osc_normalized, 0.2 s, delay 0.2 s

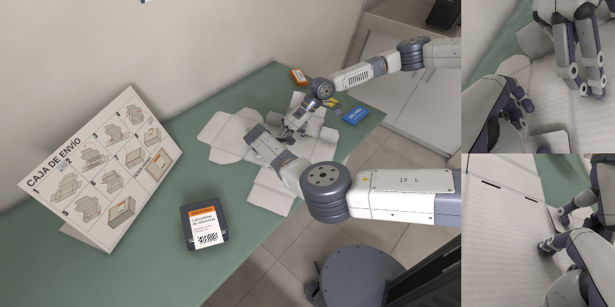R 552 -121 14, 4 3 -100, 42 91 4, 96, tips 15 -15 122, 23 106 124, 7 107 125, -10 40 66, -21 39 59. L 645 -27 10, 6 -13 -99, -43 89 -14, 28, tips 16 -17 106, 16 -77 108, 6 -44 74, -10 -40 66, -21 -39 60. Base. Camera 376 631 764, 34 -57 -75, -86 -51 0

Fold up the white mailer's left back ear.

[0.000, 0.000, 0.000, 0.000, 0.000, 0.000, -0.90, 0.000, 0.000, 0.000, 0.000, 0.000, 0.000, 0.000, 0.000, 0.000, 0.000, 0.000, 0.000, 0.000, 0.000, 0.000, -0.098, 0.049, 0.190, -0.031, -0.013, 0.000, 0.41, 0.000, 0.000, 0.000, 0.000, 0.000, 0.000, 0.000, 0.000, 0.000, 0.000, 0.000, 0.000, 0.000, 0.000, 0.000, 0.000, 0.000, 0.000]
